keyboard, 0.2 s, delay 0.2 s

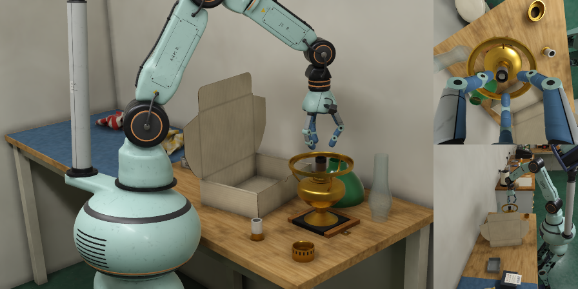R 259 552 1668, 0 100 -1, -96 0 29, 48, tips 0 -33 146, 27 15 146, -27 16 146. Base. Camera 1592, -2 31 95, 100 5 0

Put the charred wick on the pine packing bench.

> r1 w1 z2
